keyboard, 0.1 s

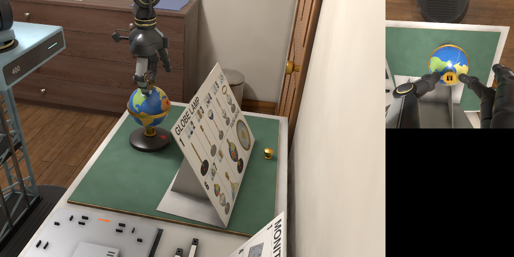R -118 514 1051, 1 100 4, 23 -4 97, 41, tips 0 -34 176, 30 103 172, 0 31 178, -30 106 171. Base. Camera 745, 2 54 84, 100 -3 0

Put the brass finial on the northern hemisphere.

> z13 index 0 5 -4 ring 0 3 -2
